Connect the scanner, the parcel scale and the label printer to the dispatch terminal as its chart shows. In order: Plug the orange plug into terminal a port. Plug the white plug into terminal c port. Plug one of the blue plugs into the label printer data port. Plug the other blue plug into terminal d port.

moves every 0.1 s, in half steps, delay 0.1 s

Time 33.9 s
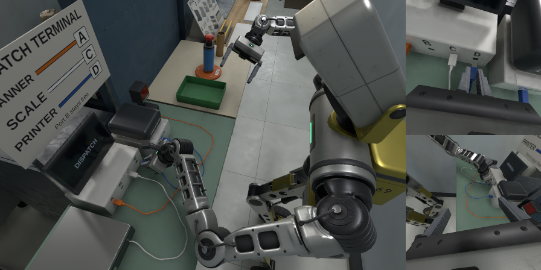C552 R530629424455549425413458526110e627606461 L445682359431570519527500596015e509655282

hold
hold
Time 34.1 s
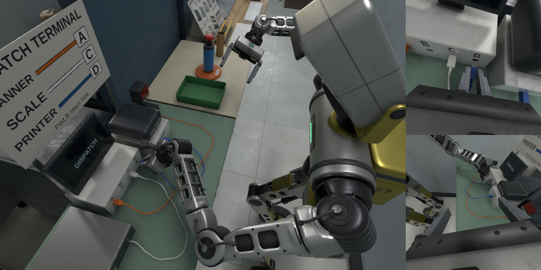C552 R530629424455549425413458526110e627606461 L445682359431570519527500596015e509655283

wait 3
L494502501
L490502501
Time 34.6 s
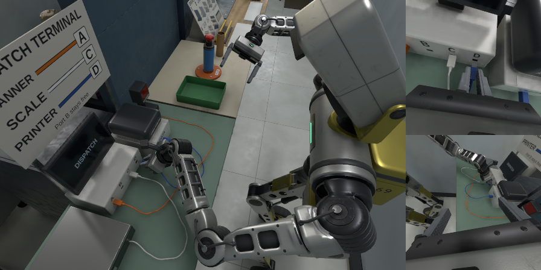C552 R530629424455549425413458526110e627606461 L445682359431570519527500596015e509655283

L488500503
L488500503
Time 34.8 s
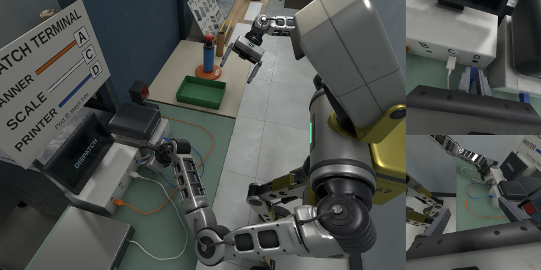C552 R530629424455549425413458526110e627606461 L443683360431570519527500596015e509654283

L486500504
L486500504
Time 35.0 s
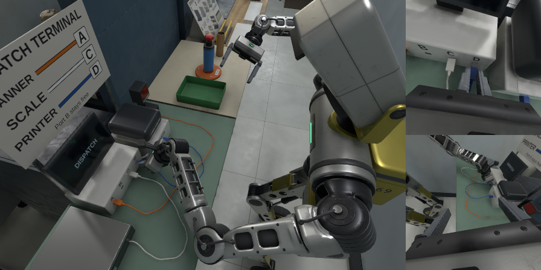C552 R530629424455549425413458526110e627606461 L442682360431570519527500596015e508654284

L484500504
L478500504
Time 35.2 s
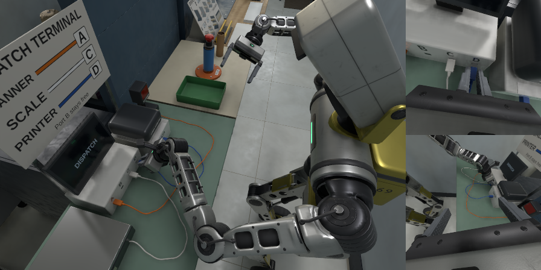C552 R531629424455549425413458526110e627606461 L442682360432571519527501596015e508653285

L473500507
L477500507
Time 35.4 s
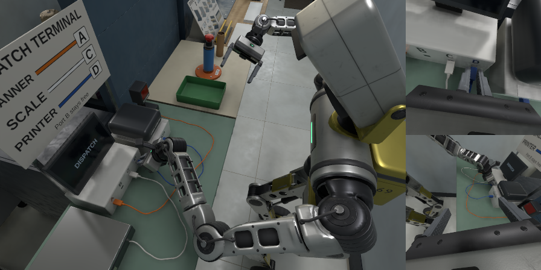C552 R531629424455549425413458526110e627606461 L441682361432571519527500596015e508653285

L482500504
hold
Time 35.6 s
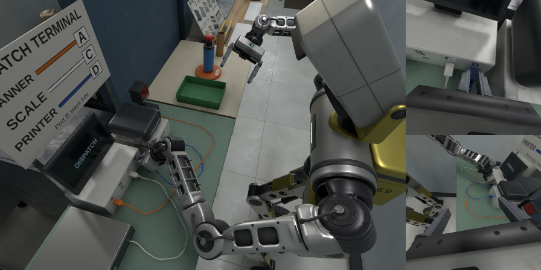C552 R531629424455549425413458526110e627606461 L440682361432571519527501596015e507653286

L492500501
L498500498
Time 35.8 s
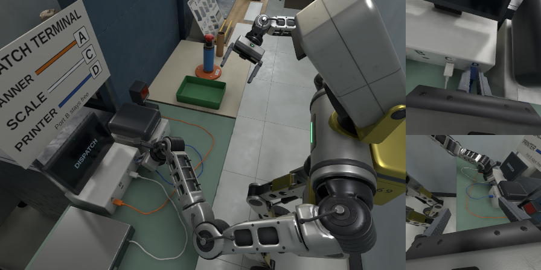C552 R531629424455549425413458526110e627606461 L440682361432571519527501596015e507652286

L502500498
L504500498
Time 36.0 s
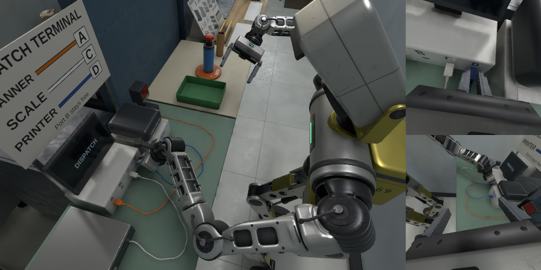C552 R530629425455549425413458526110e627606461 L440682361432570519527500596015e507653286

hold
hold
L502500500500500500519
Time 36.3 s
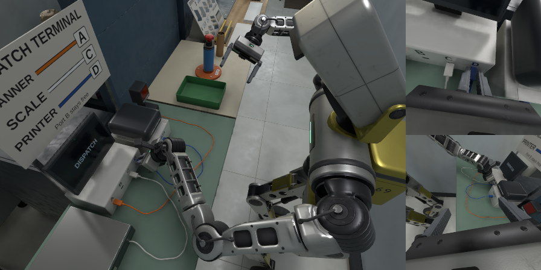C552 R530629425455549425413458526110e627606461 L440682361431570520528500596015e508653285

hold
L500500500
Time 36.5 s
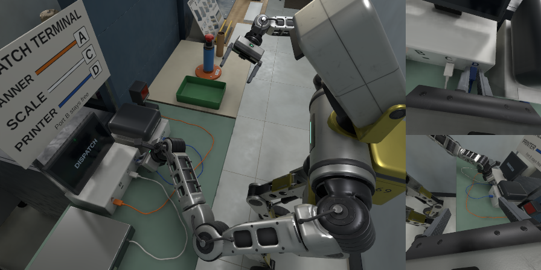C552 R530629424455549425413458526110e627606461 L440682361431570520528500596034e508653285

L500498500
L508482497
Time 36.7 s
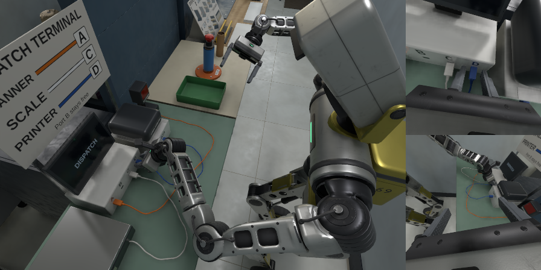C552 R530629424455549425413458526110e627606461 L440682361431570520528500596034e508653285

L516464496
L521456494
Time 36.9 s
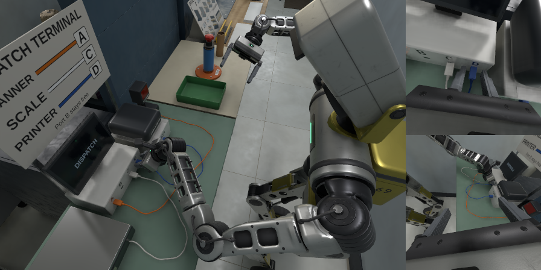C552 R530629424455549425413458526110e627606461 L441681361431570520528500596034e508653285

L529452491500500500516
L543448487
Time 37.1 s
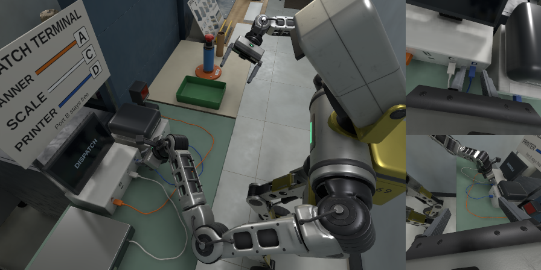C552 R530629424455549425413458526110e627606461 L443676360431570520528500596034e507652283

L557442484500500502525
L563440483500500504500
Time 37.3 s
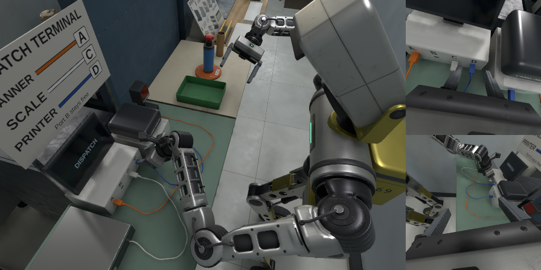C552 R530629424455549425413458526110e627606461 L447670359431570520528500596050e506651281

L563442483500500504507
L549454487
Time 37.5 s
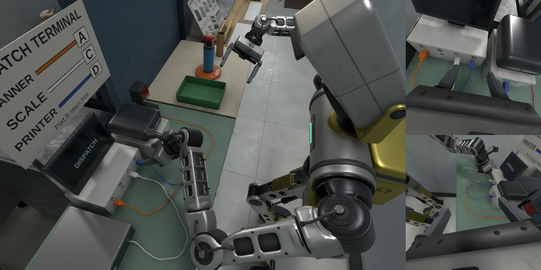C552 R530629424455549425413458526110e627606461 L454663357430568520528500596063e506650279

L533470490e500500502
L517486494500498500500
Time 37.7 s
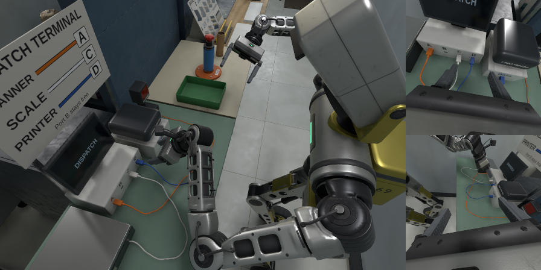C552 R530629424455549425413458526110e627606461 L460658355429568521528500596070e506649278

hold
hold
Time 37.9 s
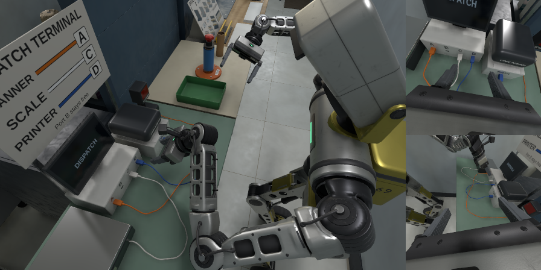C552 R530629424455549425413458526110e627606461 L462656354429568520527500596070e506650278

hold
hold
hold
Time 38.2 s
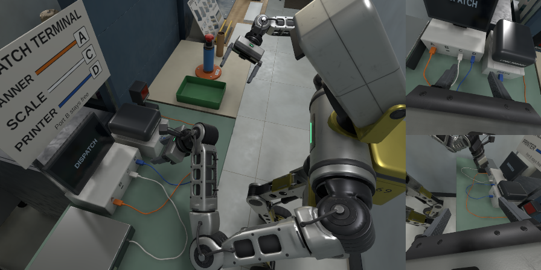C552 R530629424455549425413458526110e627606461 L462656354429568520527500596070e506650278

L500498500
hold
hold
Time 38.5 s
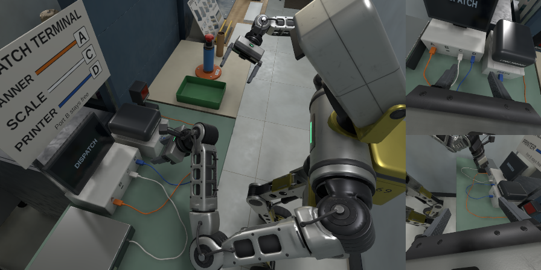C552 R530629424455549425413458526110e627606461 L462656354429568520527500596070e506650278

hold
hold
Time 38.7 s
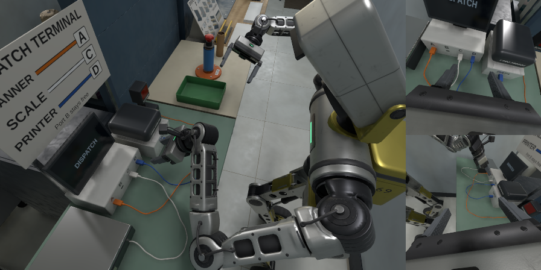C552 R530629424455549425413458526110e627606461 L462656354429568520527500596070e506649278

hold
hold
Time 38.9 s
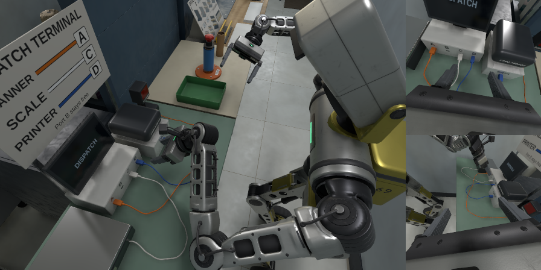C552 R530629424455549425413458526110e627606461 L462656354429568520527500596070e506649278

hold
hold
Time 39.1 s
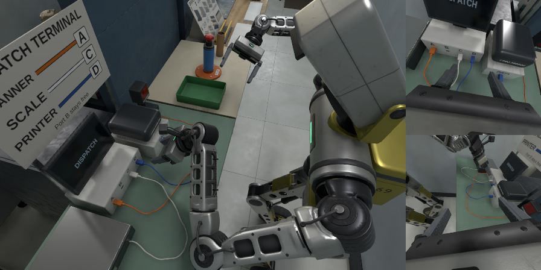C552 R530629424455549425413458526110e627606461 L462656354429568520527500596070e506649278

hold
hold
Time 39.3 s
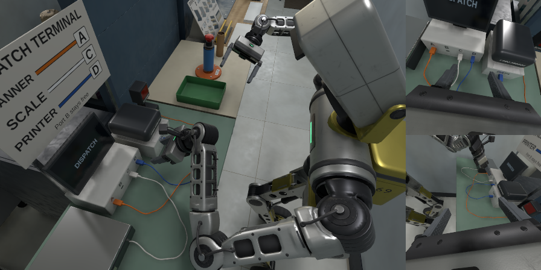C552 R530629424455549425413458526110e627606461 L462656354429568520527500596070e506649278

done
